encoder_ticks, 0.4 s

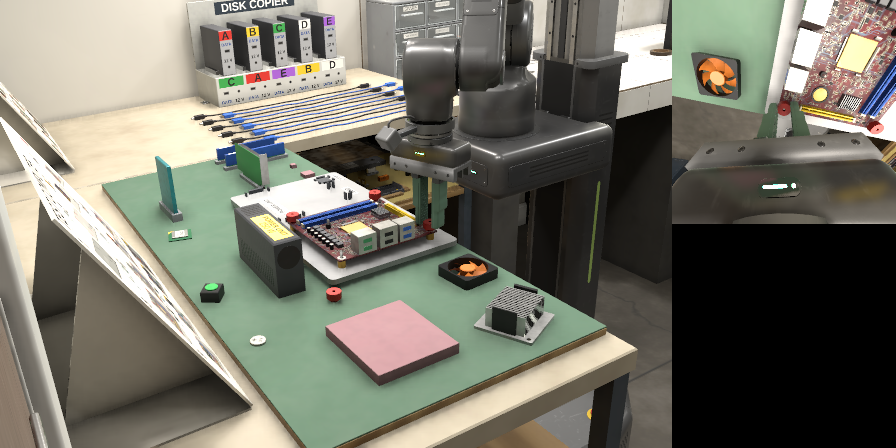R joints -44 42 106 0 32 26, 392 230 62, 0 0 -100, 32 -95 0, 18. Torso joints 483. Base. Camera 966 997 483, -43 -80 -41, -87 50 -6
1547,2522,3259,2043,2410,2343,18,483,0,0,2048

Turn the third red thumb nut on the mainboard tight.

1547,2522,3256,2046,2414,2926,0,483,0,0,2048
